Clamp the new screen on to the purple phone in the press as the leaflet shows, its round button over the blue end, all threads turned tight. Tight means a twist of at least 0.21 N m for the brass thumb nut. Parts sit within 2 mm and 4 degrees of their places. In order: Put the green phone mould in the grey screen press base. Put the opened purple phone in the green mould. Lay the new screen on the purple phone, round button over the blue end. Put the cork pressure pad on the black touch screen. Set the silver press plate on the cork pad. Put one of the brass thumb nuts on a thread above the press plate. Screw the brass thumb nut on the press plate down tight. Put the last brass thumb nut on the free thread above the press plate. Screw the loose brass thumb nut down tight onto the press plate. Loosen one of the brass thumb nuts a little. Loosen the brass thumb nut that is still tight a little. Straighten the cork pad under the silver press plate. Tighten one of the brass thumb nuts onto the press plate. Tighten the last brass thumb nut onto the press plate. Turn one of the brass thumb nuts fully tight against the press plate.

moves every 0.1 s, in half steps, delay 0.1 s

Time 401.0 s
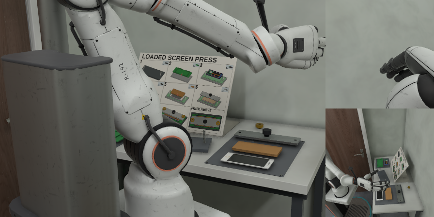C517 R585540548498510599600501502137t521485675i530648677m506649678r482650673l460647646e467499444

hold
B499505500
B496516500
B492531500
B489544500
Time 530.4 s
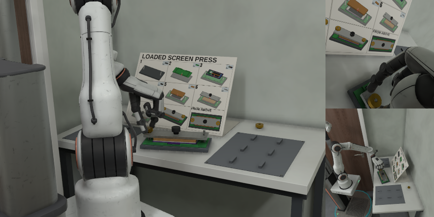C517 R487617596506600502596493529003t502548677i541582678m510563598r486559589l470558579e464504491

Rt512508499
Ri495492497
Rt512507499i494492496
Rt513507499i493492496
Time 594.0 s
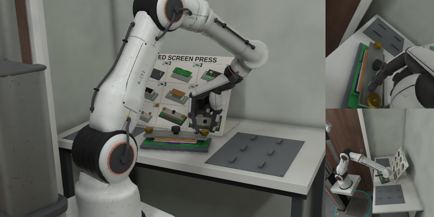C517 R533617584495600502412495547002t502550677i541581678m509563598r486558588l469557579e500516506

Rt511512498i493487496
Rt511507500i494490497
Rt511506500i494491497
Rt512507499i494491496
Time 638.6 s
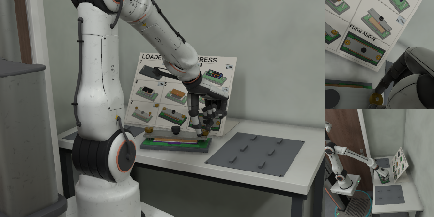C517 R532618584501600500568500574010t521545676i522589678m509562600r486557589l470556580e469503479

R501498498502476501500t501511497m500500496r500501496l500501497
R501498498502472501500m500500496r500501496l500501497
R501498498500472500500
R501498498500472500500m500500496r500501496l500501497
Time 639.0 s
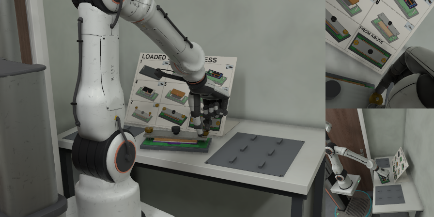C517 R532618584501600500551500586010t523545676i522589678m509562594r486558584l470558575e470503479

R501500498500472500500
R501498498502470501500t499511497m500501497r499501497l500501498
R501498498502466501500
R501500498499464502500t498511497m500502498r499502499l500501499
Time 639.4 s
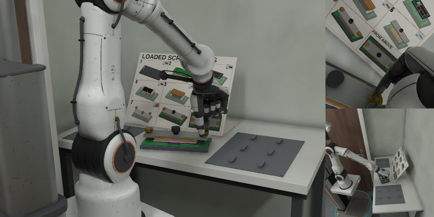C517 R532618584501600500533500595010t523545676i522589678m509563590r486559581l469559573e471503480

R501500498499464502500
R501498498502464501500
R501498498502466501500
R500500500499464502500
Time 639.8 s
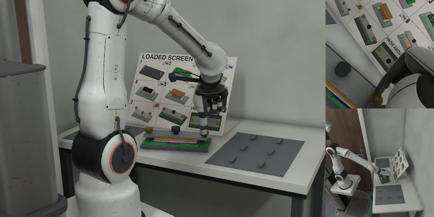C517 R532618584501600500503500600011t522545676i522589678m509564589r485560580l469560572e476504484

R500500500499464502500
R501500498499464502500
R501500498499464502500
R500500500499464502500
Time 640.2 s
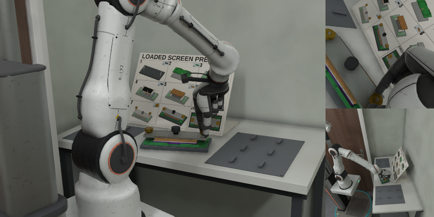C517 R532618584500600500475500597011t522545676i522589677m509564589r485560580l469560572e481505489

R500500500499464502500
R503500499499464502500
R503500499499466502500
R500500500500464500500
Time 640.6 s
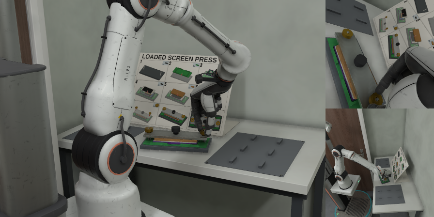C517 R532618584499600500450500587011t522544676i522589677m509564589r485560580l469560572e488508494

R500500500500464500500
R500500500499464502500
R500500500497464501500
R500500500497464501500
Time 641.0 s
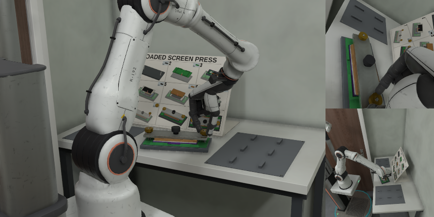C517 R533618584499600500428500570011t523544677i522588677m509564589r485560580l469560572e493511500

R500500500499464502500
R500500500499464502500t497512496i502489497r500501499
R500500500498464499500
R499500502498464499500
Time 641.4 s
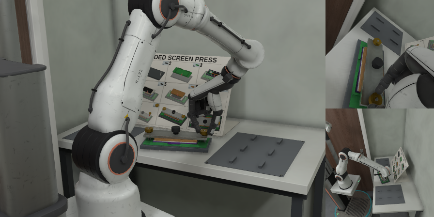C517 R533618584499600500414499551011t523544676i522588677m509564589r486560580l469560572e497514504

R497500501498464499500
R498500499497466501500
R500500500497478501500
Rt498509498i500492498
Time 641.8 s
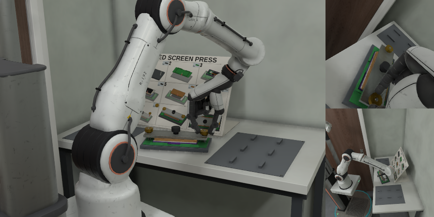C517 R533618584499600500404499527011t522544676i523588677m509564589r486561579l469560572e500518510

Rt499503499i500497499
Rt500499500i500501500
Rt500499500
Rt500498500i500502500
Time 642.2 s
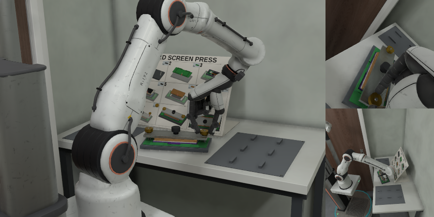C517 R533618584498600499404499526014t522542676i522589678m509564589r486561579l469560572e501518511

Rt500498500i500502500
Rt500496500i500504500
Rm500500503r500499502l500499502
Ri500503500m500498509r500499505l501497504
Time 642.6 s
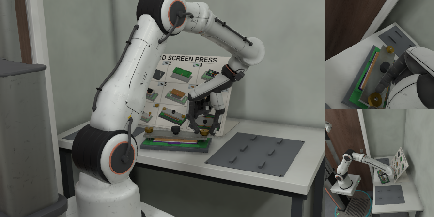C517 R533618584499600499404499526020t522538676i522593677m509564590r486560580l469560573e501518511

R499498497i499502500m500497511r500498505l501497508
Rt499499500i499502500m499498509r500498509l501499504
Rm499500507l500500502
Rm500500503r500501505l500500502
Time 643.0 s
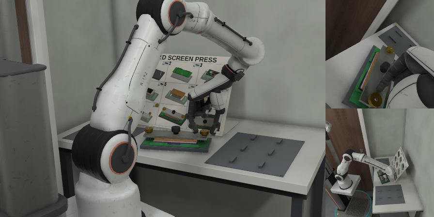C517 R533618584499600499404499526020t522537676i522596678m509561601r486558588l469557579e501518511

Rm500500503r500500503
Rm500501502r500500503l501500502
R499496497t500499500i500501500m500501502r500499502l501500502
R499484497l500500502
R501470498l500500502
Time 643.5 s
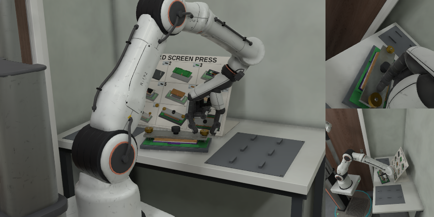C517 R533618584499600499404499526022t521537676i522597678m509562605r486558593l469557582e501518511

R501464498l500499502
R499468497l501499501
R499478497l501499501
hold
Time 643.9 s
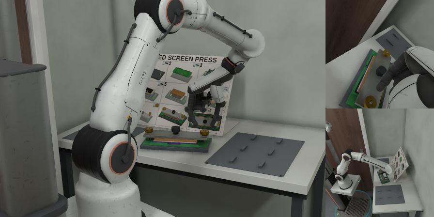C517 R533611584499600499404499527023t521536676i522598678m509562605r486557594l470556584e499517509

hold
hold
hold
Rt500494501i500507502m499500506
Rt500479503i500521503m498505529
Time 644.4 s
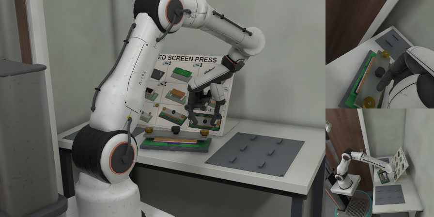C517 R533610584499600499404499527023t521536676i522598678m509562605r486557594l470555584e500517510

Rt501468502i508539501m497534559
Rt500457498i510537498m498568563
Ri507521497m500577538
Rt500482496i505509498m503551511
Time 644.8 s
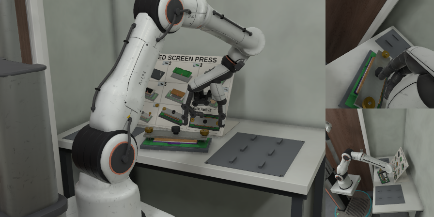C517 R533610584499600499404499527093t521502679i529636680m506595667r486557594l470555584e500517510

Ri503504499m503524499
Ri502502500m502508499
Rt500499500i500502500
Ri500503499
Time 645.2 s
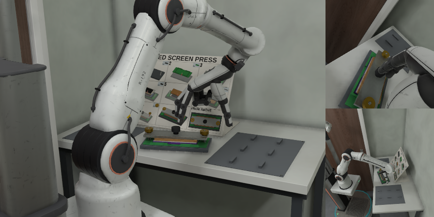C517 R533610584499600499404499527137t521484675i534646678m509649677r486557594l470555584e500517510

hold
hold
R494478500t500503501i500494501m500496500
R487458502500502500500t500508501i500488501m500491500
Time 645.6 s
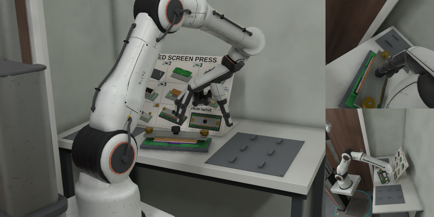C517 R533610584499600499404499527137t521484675i534649677m509649678r486557594l470555584e500517510

R476454502500512500500t500511501i500485501m500487500
R467462504500524500500t500512500i500488500m500487500
R465472505500534500500t500512500i500488500m500487500
R466482506502536501500t500513500i500488500m500487500
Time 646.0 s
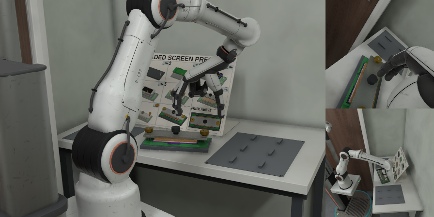C517 R527601586499600498408500539113t521498676i533630678m509634677r486557594l470555584e492512503

R468488506503536499500t500514500i500488500m500488500
R466488506503538499500t500513500i500488500m500488500
R465490505502538501500t500511500i500488500m500488500
R465492503502536501500t500510500i500488500m500488500
